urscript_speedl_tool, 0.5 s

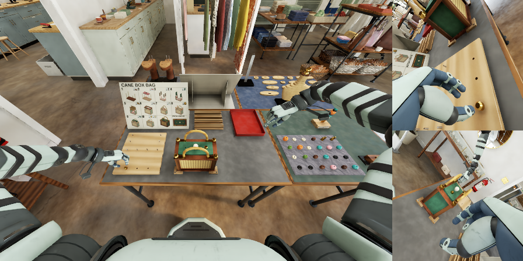R 328 429 384, -17 98 -2, -98 -17 -12, 18, tips 13 18 104, 13 61 106, 5 36 62, -8 34 56. L -379 627 293, 0 100 -1, -87 0 -49, 24, tips 13 -21 105, 20 -58 105, 5 -58 105, -9 -34 55. Base. Head 0 50. Camera 682, 0 77 64, 100 0 0

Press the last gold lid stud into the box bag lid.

speedl(in_tool([0.000, -0.001, 0.000, 0.00, 0.00, 0.00]), a=5) # right
rq_move(199) # right
set_thumb([0.000, 0.000, 0.000]) # right
set_index([0.000, 0.000, 0.000]) # right
set_middle([0.000, 0.000, 0.000]) # right
set_ring([0.000, 0.000, 0.000]) # right
speedl(in_tool([-0.002, 0.005, 0.003, 0.00, 0.00, -0.01]), a=5) # left
rq_move(177) # left
set_thumb([0.000, 0.000, 0.000]) # left
set_index([0.000, 0.000, 0.000]) # left
set_middle([0.000, 0.000, 0.000]) # left
set_ring([0.000, 0.000, 0.000]) # left
set_base([0.000, 0.000, 0.000])
set_head([0.00, 0.00])
